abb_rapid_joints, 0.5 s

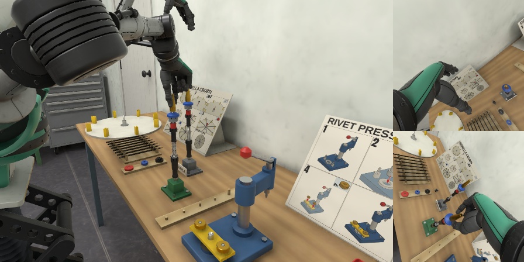R joints 136 52 -107 113 -74 57 -166, 478 -82 312, 0 -1 -100, 69 73 -1, 11, tips 15 29 125, 16 64 126, 6 44 73, -10 42 64, -21 39 59. L joints 113 12 -31 58 37 -115 21, 599 157 534, 0 0 -100, -100 0 0, 96, tips 15 12 123, 21 -106 124, 4 -106 125, -13 -107 122, -28 -104 102. Torso joints 211. Base. Camera 211 -779 468, 42 85 -32, 90 -44 -1
T_ROB_R: MoveAbsJ [136.3,51.9,-107.3,113.5,-73.6,56.9,-165.6], vmax, fine, tool0;
T_ROB_R: g_MoveTo 10.7;
T_ROB_R: Set_thumb [14.8,28.6,124.9];
T_ROB_R: Set_index [15.6,64.5,125.7];
T_ROB_R: Set_middle [6.4,44.1,73.0];
T_ROB_R: Set_ring [-9.8,41.6,64.4];
T_ROB_R: Set_little [-21.1,39.2,59.3];
T_ROB_L: MoveAbsJ [112.8,11.6,-30.8,58.4,36.6,-115.4,20.9], vmax, fine, tool0;
T_ROB_L: g_MoveTo 96.0;
T_ROB_L: Set_thumb [15.0,12.0,123.1];
T_ROB_L: Set_index [21.1,-105.6,124.2];
T_ROB_L: Set_middle [4.0,-106.2,125.3];
T_ROB_L: Set_ring [-12.6,-106.9,121.5];
T_ROB_L: Set_little [-28.1,-104.4,102.2];
Set_torso [210.9];
Set_base [0.0,0.0,0.0];

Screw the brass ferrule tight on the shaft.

T_ROB_R: MoveAbsJ [136.6,51.8,-107.6,113.8,-74.3,56.9,-163.6], vmax, fine, tool0;
T_ROB_R: g_MoveTo 0.0;
T_ROB_R: Set_thumb [14.8,36.9,124.6];
T_ROB_R: Set_index [15.5,57.1,125.5];
T_ROB_R: Set_middle [6.4,43.2,73.9];
T_ROB_R: Set_ring [-9.8,40.6,65.2];
T_ROB_R: Set_little [-21.3,39.3,58.8];
Set_base [0.0,0.1,0.0];
